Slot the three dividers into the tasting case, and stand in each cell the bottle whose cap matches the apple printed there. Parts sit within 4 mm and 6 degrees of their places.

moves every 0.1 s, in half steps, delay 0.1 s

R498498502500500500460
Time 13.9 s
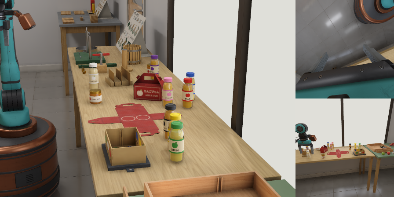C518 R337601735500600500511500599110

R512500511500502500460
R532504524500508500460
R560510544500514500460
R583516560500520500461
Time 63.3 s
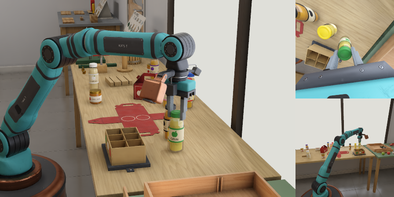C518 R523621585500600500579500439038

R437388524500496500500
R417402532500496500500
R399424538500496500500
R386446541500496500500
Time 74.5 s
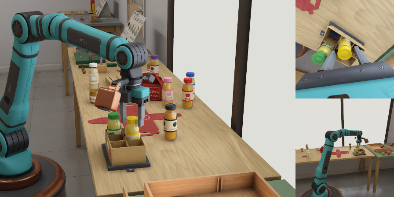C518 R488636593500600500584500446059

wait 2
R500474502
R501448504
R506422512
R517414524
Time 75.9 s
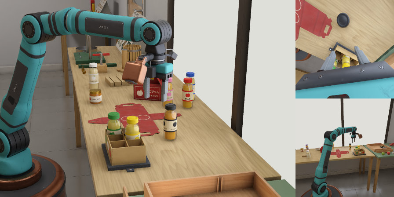C518 R510622617500600500584500446059

R555512564
R537508545
R519502525
hold
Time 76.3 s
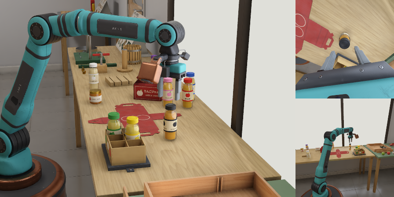C518 R521625629500600500584500446059

hold
hold
R497512503
R497528503
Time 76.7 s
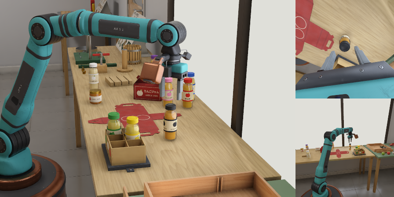C518 R522625631500600500584500446059

R497546503
R500552502
R500548502
R500534502
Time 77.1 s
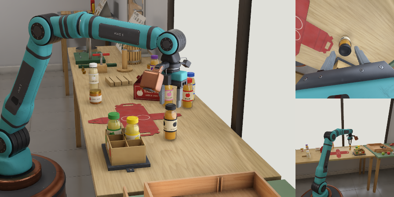C518 R522635631500600500584500446059

R497516503
hold
R498498502
R498498502500500500460
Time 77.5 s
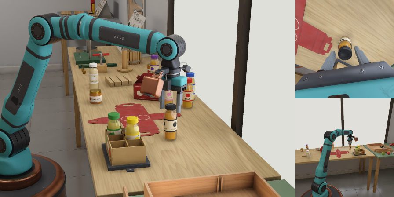C518 R522637631500600500584500446059

R500498502500500500460
R498496502500500500460
R500496502500500500490
R498496502500500498490
R498496502498500498490
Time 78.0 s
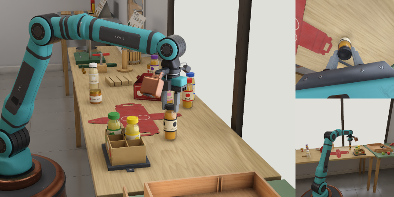C518 R522637631500600500584501446038

hold
hold
R500496502500500500500
hold
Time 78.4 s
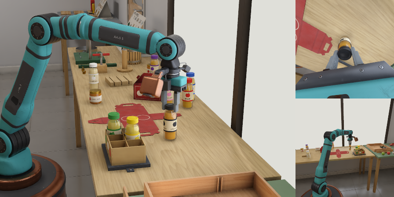C518 R522637631500600500584500446038

hold
hold
R498474502
R498450502
